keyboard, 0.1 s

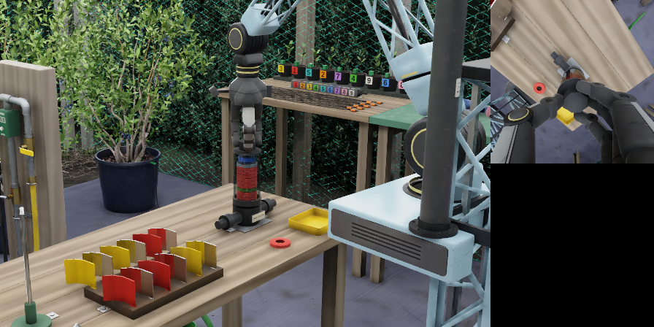R 8 501 1920, 0 100 0, -6 0 100, 39, tips 0 -26 175, 30 15 175, 0 36 179, -30 14 175. Camera 745, 0 28 96, 100 0 0

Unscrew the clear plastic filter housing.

> d1 q9 x15
